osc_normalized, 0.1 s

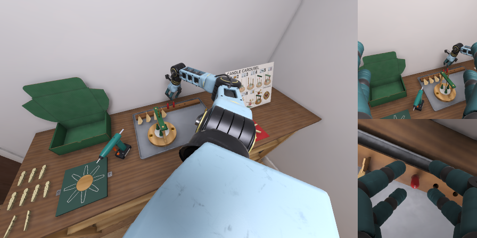R 442 -651 118, 28 -10 -96, -32 -95 1, 24, tips 19 -20 131, 19 20 131, -19 20 131, -19 -21 131. L 349 134 685, 47 -88 -7, -88 -48 -1, 112, tips 19 66 131, 19 -66 131, -19 -66 131, -19 66 131. Base. Head -63 49. Camera 88 -70 654, 30 -58 -76, -89 -46 0

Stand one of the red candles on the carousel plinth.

[0.009, 0.007, -0.023, 0.018, 0.086, 0.046, 0.58, 0.000, 0.000, 0.000, 0.000, 0.000, 0.000, 0.000, 0.000, 0.000, 0.000, 0.000, 0.000, 0.000, 0.000, 0.000, 0.000, 0.000, 0.000, -1.00, 0.000, 0.000, 0.000, 0.000, 0.000, 0.000, 0.000, 0.000, 0.000, 0.000, 0.000, 0.000, 0.000, 0.000, 0.000, 0.000, 0.000]
